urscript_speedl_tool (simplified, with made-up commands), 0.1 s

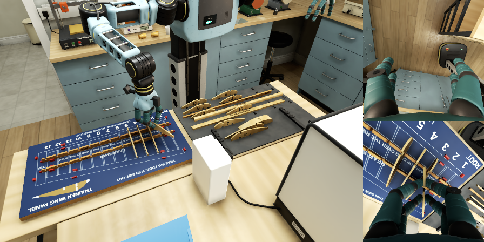R -129 534 607, 1 100 0, 52 0 85, 0, tips 19 -6 130, 19 9 130, -19 8 131, -19 -7 131. L 669 371 1198, 0 100 0, -83 0 -55, 112, tips 19 66 131, 19 -66 131, -19 -66 131, -19 66 131. Base. Camera 1482, -2 66 75, 100 3 0

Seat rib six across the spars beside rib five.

right: speedl(in_tool([0.099, -0.119, 0.007, 0.05, 0.05, 0.69]), a=5)
right: rq_move(255)
right: set_thumb([0.000, 0.000, 0.000])
right: set_index([0.000, 0.000, 0.000])
right: set_middle([0.000, 0.000, 0.000])
right: set_ring([0.000, 0.000, 0.000])
left: speedl(in_tool([0.000, 0.000, 0.000, 0.00, 0.00, 0.00]), a=5)
left: rq_move(0)
left: set_thumb([0.000, 0.000, 0.000])
left: set_index([0.000, 0.000, 0.000])
left: set_middle([0.000, 0.000, 0.000])
left: set_ring([0.000, 0.000, 0.000])
set_base([0.000, 0.000, 0.00])
